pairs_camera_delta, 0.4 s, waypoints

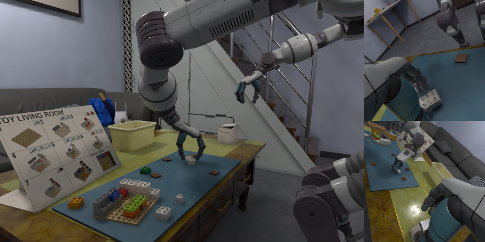R 377 -119 1340, -2 99 16, -98 2 -20, 50, tips 22 23 153, 30 93 155, 6 93 154. L 38 157 1077, 1 99 16, -99 4 -16, 43, tips 21 -27 153, 33 -89 155, 9 -91 154. Camera 369, 1 -99 -16

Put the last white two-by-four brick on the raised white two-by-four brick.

R: position x=+0 y=+0 z=+0 grip=-1 thumb thumb_x=+0 thumb_y=+0 thumb_z=+0 index index_x=+0 index_y=+0 index_z=+0 middle middle_x=+0 middle_y=+0 middle_z=+0 | L: position x=+0 y=+9 z=+2 rotation rx=+0.1 ry=+0.0 rz=+0.1 grip=-9 thumb thumb_x=+0 thumb_y=-5 thumb_z=+0 index index_x=+0 index_y=+4 index_z=+0 middle middle_x=+0 middle_y=+6 middle_z=+0
